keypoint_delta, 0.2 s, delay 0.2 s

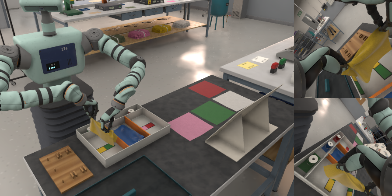R -275 689 1028, 1 100 0, 77 0 64, 0, tips 13 31 105, 16 41 105, 4 39 104. L -180 692 918, 0 100 0, 77 0 64, 0, tips 13 -36 103, 16 -47 104, 4 -46 104. Base. Camera 856, 0 50 87, 100 0 0

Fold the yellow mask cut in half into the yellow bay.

R470500474499499500499499500t502520492i500487494m500496498 L468502472500500500500500500t502487495i500510496m500503499 B500500500
